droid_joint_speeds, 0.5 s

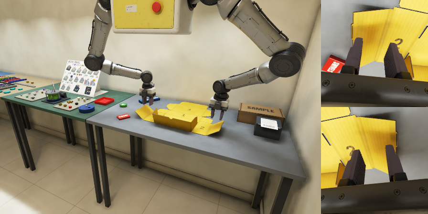R joints 6 55 -65 110 31 -62 61, 233 -285 80, 0 3 -100, -4 -100 -3, 37. L joints 8 38 -64 108 24 -76 60, 248 166 78, 0 -3 -100, -3 -100 3, 39. Torso joints 582. Base. Camera -758 -396 503, 84 39 -37, 43 -90 2

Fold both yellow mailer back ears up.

[0.23, -0.30, 0.02, -0.36, 0.20, -0.02, -0.22, 0.62, 0.21, -0.29, 0.04, -0.43, 0.16, 0.09, -0.19, 0.61, 0.000, 0.000, 0.000, 0.000]
